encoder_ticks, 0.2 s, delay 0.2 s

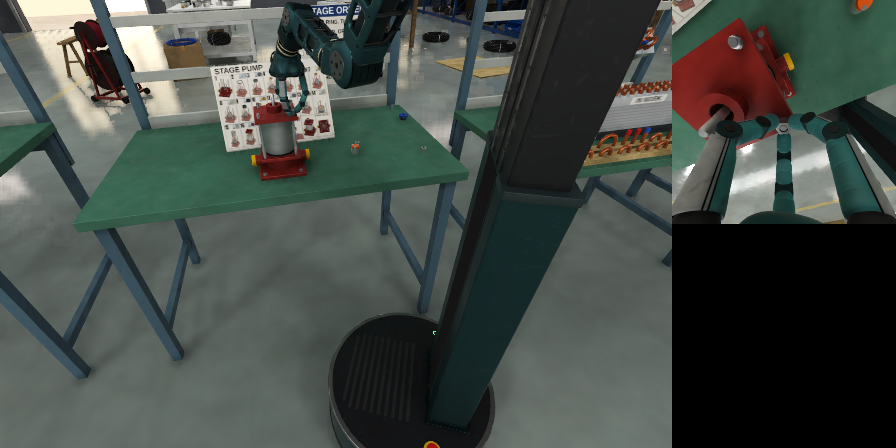R joints 45 27 82 10 -72 165, 450 -348 992, -2 2 -100, -87 50 2, 16, tips 0 -16 153, 13 8 153, -15 9 154. Torso joints 823. Base. Camera 64 584 1328, 21 -76 -62, -97 -25 -3
2564,2357,2984,2166,1227,3923,16,0,-16,153,13,8,153,-15,9,154,823,0,0,2048

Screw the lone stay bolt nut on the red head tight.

2604,2403,2901,2385,1114,3526,27,0,-22,152,19,11,152,-20,12,152,823,0,0,2048
